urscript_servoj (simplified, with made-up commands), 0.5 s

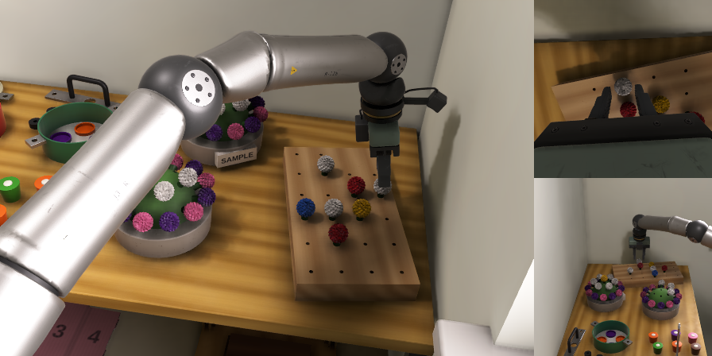R joints 17 68 -44 45 34 70 41, 641 -418 95, 1 -17 -98, -100 -5 0, 38. Torso joints 536. Camera -218 -307 736, 78 9 -62, 14 -99 4
servoj([0.3008, 1.1872, -0.7625, 0.7901, 0.5969, 1.2219, 0.7231])
rq_move(168)
set_torso([0.536])

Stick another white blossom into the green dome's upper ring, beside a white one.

servoj([0.3046, 1.2170, -0.7493, 0.8025, 0.6023, 1.1794, 0.7207])
rq_move(207)
